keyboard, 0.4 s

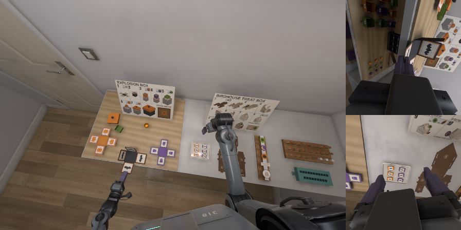R 247 787 198, 0 100 0, 98 0 20, 94. L -331 956 -66, 12 55 83, 8 -84 54, 3. Base. Camera 988, 0 93 36, 100 0 0

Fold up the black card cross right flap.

L> d3 r32 w19 k11 j2
